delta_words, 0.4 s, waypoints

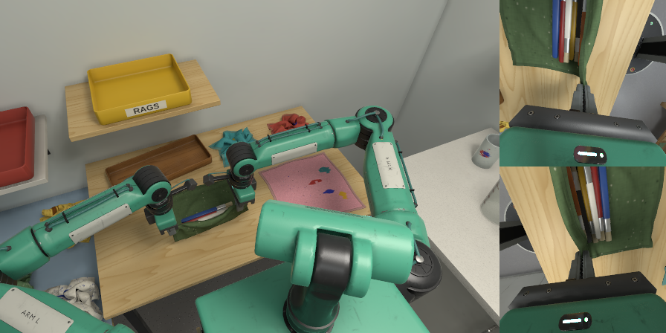R -28 837 589, -5 100 -1, -39 -1 92, 3. L -219 818 493, 5 100 1, 39 -1 -92, 3. Base. Camera 921, 0 74 67, 100 -1 0

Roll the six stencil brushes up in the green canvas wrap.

R left 4 up 4 away 10 tipnear 1 tipright 1 open 1 L left 5 up 4 away 12 tipnear 1 open 1 B500500500
